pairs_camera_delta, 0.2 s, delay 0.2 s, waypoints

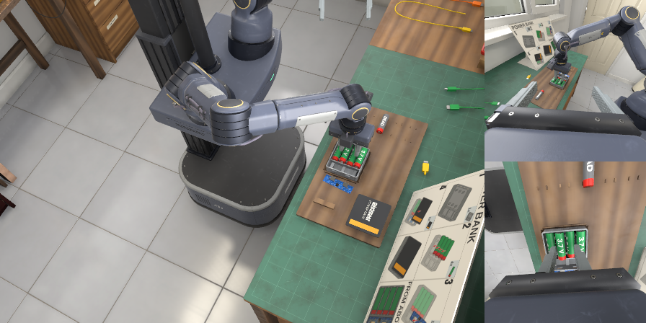R 304 -36 1382, 14 49 86, 88 34 -34, 34. L 274 -391 1305, -4 100 -8, -99 -3 14, 110. Base. Camera 1270, -15 -49 -86

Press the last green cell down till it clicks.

R: position x=+11 y=+9 z=+5 rotation rx=-0.1 ry=+0.8 rz=+0.4 | L: position x=+0 y=+1 z=+1 | base forward=+0 left=+0 turn_left=+0.0
